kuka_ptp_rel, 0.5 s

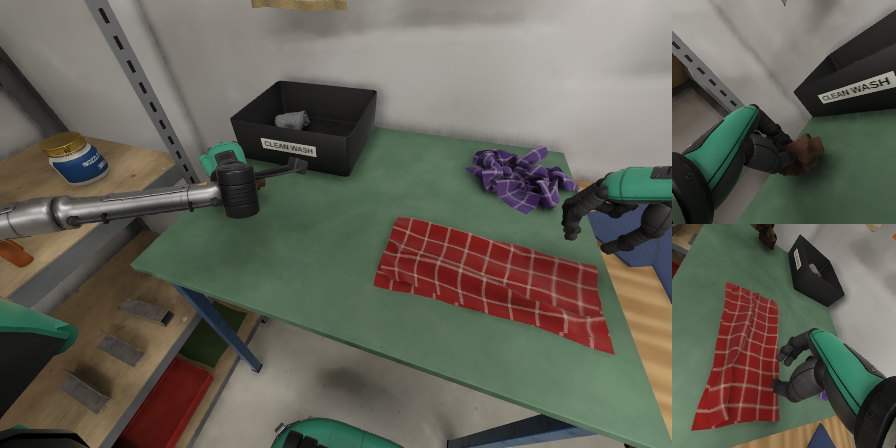R joints 59 70 -45 106 100 -71 -32, 478 -253 992, 0 0 -100, 48 88 0, 28, tips 15 25 124, 24 69 126, 7 68 125, -10 40 66, -21 39 60. L joints 66 72 -77 125 4 -94 100, 511 376 958, 38 38 -84, -60 -59 -54, 5, tips 15 -31 125, 21 -49 125, 4 -52 126, -12 -48 122, -27 -49 110. Torso joints 257. Base. Head 17 41. Camera 128 25 1309, 64 22 -74, 29 -96 -3

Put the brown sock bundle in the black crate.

R: GRIP(28.5)
L: PTP_REL {A1 3.68, A2 1.49, A3 4.83, A4 0.68, A5 7.22, A6 3.05, A7 -7.05}
L: GRIP(0.0)
